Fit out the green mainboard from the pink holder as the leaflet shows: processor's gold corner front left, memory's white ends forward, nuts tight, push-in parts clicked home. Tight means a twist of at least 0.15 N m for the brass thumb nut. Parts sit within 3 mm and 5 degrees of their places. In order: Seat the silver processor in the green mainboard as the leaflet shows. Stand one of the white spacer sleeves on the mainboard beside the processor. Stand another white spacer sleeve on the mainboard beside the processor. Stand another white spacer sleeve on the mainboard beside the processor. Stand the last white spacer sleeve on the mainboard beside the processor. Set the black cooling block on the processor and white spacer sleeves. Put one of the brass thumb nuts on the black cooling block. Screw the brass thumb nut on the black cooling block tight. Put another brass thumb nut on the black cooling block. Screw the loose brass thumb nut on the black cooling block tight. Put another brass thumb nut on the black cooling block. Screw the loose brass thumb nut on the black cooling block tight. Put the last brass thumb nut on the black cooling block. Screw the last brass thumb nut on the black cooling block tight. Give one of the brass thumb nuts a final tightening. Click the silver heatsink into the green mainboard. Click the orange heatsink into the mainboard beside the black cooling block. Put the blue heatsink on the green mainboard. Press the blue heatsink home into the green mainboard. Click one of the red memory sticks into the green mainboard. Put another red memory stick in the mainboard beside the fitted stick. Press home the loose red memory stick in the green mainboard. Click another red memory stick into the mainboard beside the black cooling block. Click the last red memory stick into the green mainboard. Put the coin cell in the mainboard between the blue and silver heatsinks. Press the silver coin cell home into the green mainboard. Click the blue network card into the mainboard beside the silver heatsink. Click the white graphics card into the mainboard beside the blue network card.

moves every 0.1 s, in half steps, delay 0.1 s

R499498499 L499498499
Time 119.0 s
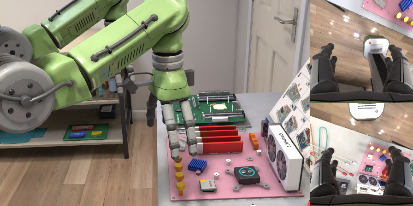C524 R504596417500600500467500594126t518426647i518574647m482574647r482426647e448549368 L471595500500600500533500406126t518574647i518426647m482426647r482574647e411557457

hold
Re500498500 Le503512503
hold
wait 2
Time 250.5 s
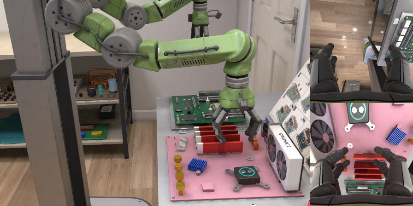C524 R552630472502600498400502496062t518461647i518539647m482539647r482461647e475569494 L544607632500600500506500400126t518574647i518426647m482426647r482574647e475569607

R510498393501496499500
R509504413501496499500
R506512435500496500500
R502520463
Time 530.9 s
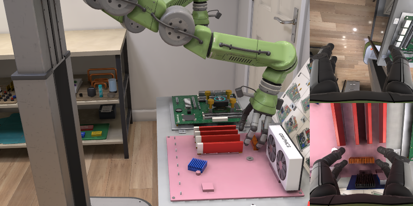C524 R567641494471596498504503600077t518454647i518546646m482546647r482454647e512556498 L544607632500600500506500400126t518574647i518426647m482426647r482574647e476571607

Rt500509500i500491500m500492500r500508500
Rt500503500i500495500m500496500r500504500
Rt500514498i500479497m500479497r500521497
Rt500525494i500465490m500463490r500537490
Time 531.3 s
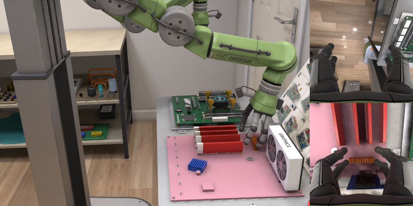C524 R567641494471596498504503600059t518462646i518536646m482541647r482459647e512556498 L544607632500600500506500400126t518574647i518426647m482426647r482574647e476571607

Rt500532490i500456483m500452482r500548482
Rt500493502i500512503m500495500r500505500
Rr500506501
Rm500494500r500507500
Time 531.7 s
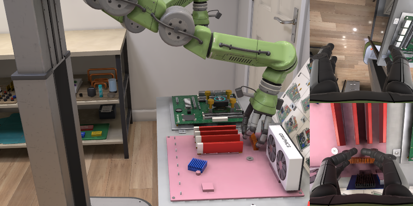C524 R567641494471596498504503600023t518477644i518515642m482540647r482459646e512556498 L544607632500600500506500400126t518574647i518426647m482426647r482574647e476571607

Rm500492500r500509500
Rt500498500m500491500r500510499
Rm500490499r500511499
R496492498m500489499r500512499
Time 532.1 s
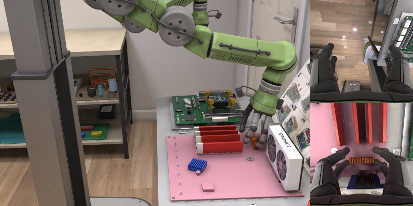C524 R567641494471596498504503600054t518465647i518535646m482541647r482459647e512556498 L544607632500600500506500400126t518574647i518426647m482426647r482574647e476571607

R496484498m500488499r500513499
R497482500m500487499r500514499
R496486501m500486498r500515498
R497490500m500485498r500515498
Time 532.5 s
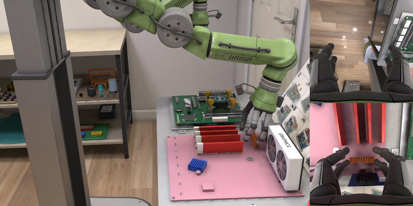C524 R567639494471596498504503600055t518464646i518535646m482541647r482460647e511557498 L544607632500600500506500400126t518574647i518426647m482426647r482574647e476571607

Rm500484498r500516498
Rm500483498r500517498
Rm500482497r500518497
Rm500481497r500519497
R496494498m500480497r500520497
R494478500m500479497
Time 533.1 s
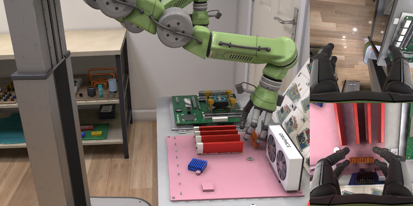C524 R567638494471596498504503600055t518464646i518535646m482540647r482460647e511557498 L544607632500600500506500400126t518574647i518426647m482426647r482574647e476571607

R494460500r500521496
R496440501m500478496r500522496
R494430497m500477496r500523495
R489436488m500476496r500524495
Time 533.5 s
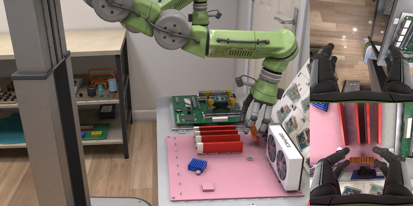C524 R567631494471596498504503600055t518464646i518535646m482540647r482460647e508558498 L544607632500600500506500400126t518574647i518426647m482426647r482574647e476571607

R481450474
R469472455m500475495r500525495
R460490439m500474495r500526494
R456506432m500473494
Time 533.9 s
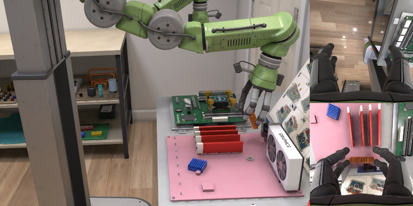C524 R564621489472596498504503600055t518464646i518535646m482540647r482460647e504558496 L544607632500600500506500400126t518574647i518426647m482426647r482574647e476571608

R458514433m500472494r500527494e471506475 Le503502500
R458520433499498501500m500471494r500528494
R459524435
R460528436m500470493r500529493
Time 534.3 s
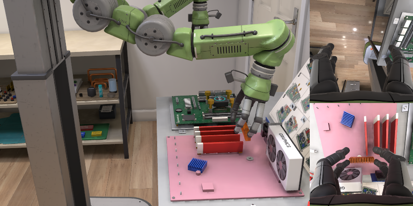C524 R555623475471596498504503600055t518464646i518535646m482540647r482460647e497560491 L544607632500600500506500400126t518574647i518426647m482426647r482574647e476572608

R463532442m500469493r500530493
R467542449r500531492
R473550459m500468492
R485552475m500467492r500532492
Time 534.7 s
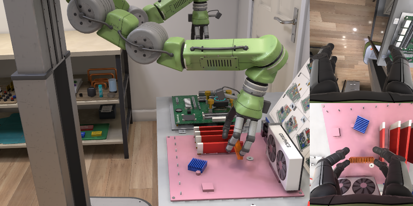C524 R548631463471596498504503600055t518464646i518535646m482540647r482460647e492565486 L544607632500600500506500400126t518574647i518426647m482426647r482574647e476572608

R495548491
R499534499m500488497r500510498
R499520501m500517505r500483505
R499508501m500523506r500477506
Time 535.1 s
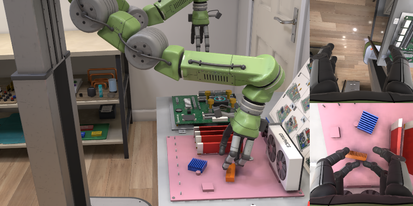C524 R546641460470595498504503600055t518464646i518535646m482512641r482486642e492567485 L544607632500600500506500400126t518574647i518426647m482426647r482574647e476572608

Rm500519504
Rr500490501
Rr500493501
Rt500498500i500502500m500504500r500492501
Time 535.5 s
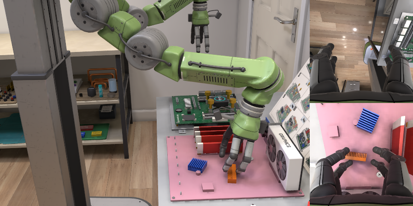C524 R546642460471596497503504600055t518464646i518535646m482534647r482467646e492568485 L544607632500600500506500400126t518574647i518426647m482426647r482574647e476572608

Rt500492500i500508500m500509500r500487500
Rt500488500i500513500m500513500r500483500
Rr500490500
Ri500506500r500497500
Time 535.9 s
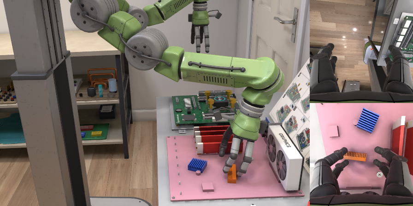C524 R546642460471596498503504600069t518457647i518542647m482542647r482454647e492568485 L544607632500600500506500400126t518574647i518426647m482426647r482574647e476572608

Rr500502500
hold
hold
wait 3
R497482500
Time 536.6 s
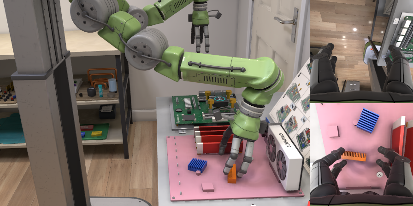C524 R546642460471596498503504600080t518452646i518548647m482548647r482452647e492568485 L544607632500600500506500400126t518574647i518426647m482426647r482574647e476572608

R497468500
R497466500
R496476501
R497486500
